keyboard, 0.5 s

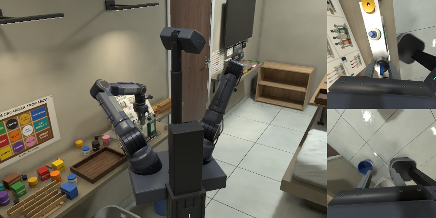R 366 786 1686, -1 100 0, 29 0 -96, 55. L -164 824 1638, 1 100 -1, 62 -1 -79, 36. Base. Camera 982, -1 41 91, 100 2 0

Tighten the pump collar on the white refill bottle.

L> s1 e56 l1 x10
